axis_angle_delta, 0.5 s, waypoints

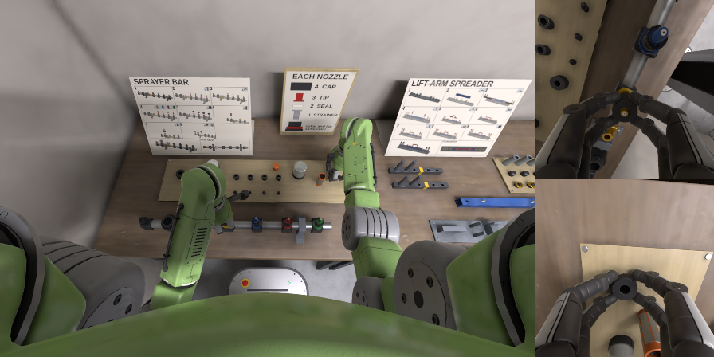R 516 -260 23, 0 0 -100, -100 -7 0, 19, tips 18 -17 147, 18 18 146, -18 18 147, -18 -19 146. L 300 136 120, 0 0 -100, -94 -35 0, 12, tips 19 14 146, 18 -14 145, -18 -14 146, -18 15 145. Base. Head 0 63. Camera 95 0 804, 45 0 -89, 0 -100 0

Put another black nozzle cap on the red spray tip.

right position: -0.1 0.1 1.3; rotation: 0.02 0.04 1.00 1.5; gripper: 0.0; thumb: 0.0 1.3 -0.5; index: 0.0 -1.8 -0.6; middle: 0.0 -1.9 -0.7; ring: 0.0 1.9 -0.7
left position: 0.0 0.0 -0.9; rotation: 0.01 0.00 -1.00 30.4; gripper: 0.0; thumb: -0.1 -0.4 -0.1; index: 0.1 0.8 -0.3; middle: 0.1 0.7 -0.3; ring: 0.1 -0.9 -0.3
base: 0.0 0.0 0.0
